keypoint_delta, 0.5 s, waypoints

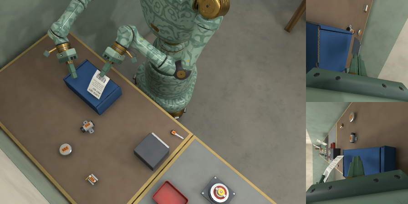R -367 1198 668, 29 57 -76, -64 71 29, 0. L -220 1136 642, -55 48 -68, -30 -88 -37, 0. Base. Camera 1324, 0 91 41, 100 0 0

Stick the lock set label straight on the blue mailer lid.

R500500500 L460532536486488506485489504 B500500500
